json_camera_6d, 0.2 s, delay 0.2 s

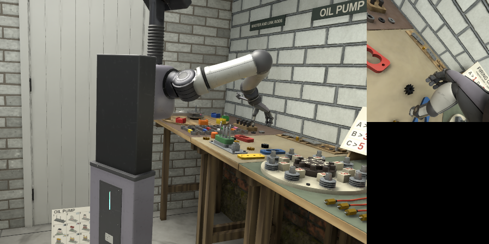R 374 9 1530, -7 98 17, 95 1 32, 63, tips 13 1 105, 18 77 105, 4 77 105, -10 77 102. Base. Camera 1203, 6 -99 -16
{"arm": {"position": [0.374, 0.009, 1.530], "rotation": [-0.310, -0.185, 0.932, 0.948, 0.008, 0.317], "gripper": 0.063, "thumb": [0.013, 0.001, 0.105], "index": [0.018, 0.077, 0.105], "middle": [0.004, 0.077, 0.105], "ring": [-0.010, 0.077, 0.102]}, "base": [0.000, 0.000, 0.000]}

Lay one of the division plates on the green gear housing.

{"arm": {"position": [0.470, 0.027, 1.529], "rotation": [-0.268, -0.163, 0.950, 0.962, 0.006, 0.273], "gripper": 0.063, "thumb": [0.013, 0.001, 0.105], "index": [0.018, 0.077, 0.105], "middle": [0.004, 0.078, 0.105], "ring": [-0.010, 0.078, 0.102]}, "base": [0.000, 0.000, 0.000]}
